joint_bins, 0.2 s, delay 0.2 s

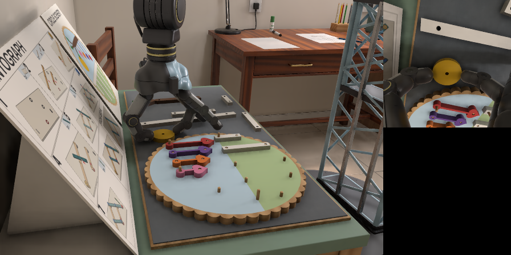R joints 1 81 23 84 -56 28 -135, 714 174 775, -2 -1 -100, -98 -17 2, 46, tips 0 -36 158, 30 121 160, 0 34 161, -30 124 157. Torso joints 776. Camera 882 869 1123, -29 -86 -42, -95 31 2

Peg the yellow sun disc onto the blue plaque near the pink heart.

128 127 128 129 128 128 128 69 128 129 127 128 127 129 128 127 128 128 124 131 128
